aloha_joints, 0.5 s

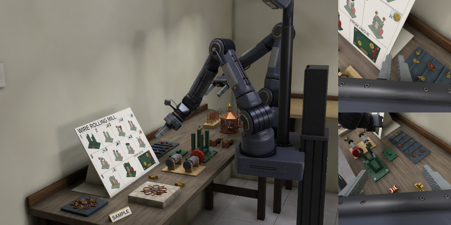R joints 29 -8 0 124 42 59 75, 364 -233 277, 45 65 -61, 78 -62 -9, 110. L joints -48 49 -29 109 100 -37 129, 536 125 129, 61 41 -68, 55 -84 -1, 12. Torso joints 515. Camera -203 1873 670, 35 -91 -22, -93 -36 -2
[-0.834, 0.863, -0.502, 1.905, 1.738, -0.645, 2.251, 0.11, 0.507, -0.148, -0.008, 2.166, 0.738, 1.021, 1.317, 1.00, 0.515]

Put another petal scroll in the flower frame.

[-0.829, 1.027, -0.457, 1.749, 1.596, -0.479, 2.233, 0.11, 0.507, -0.148, -0.009, 2.167, 0.738, 1.021, 1.316, 1.00, 0.515]
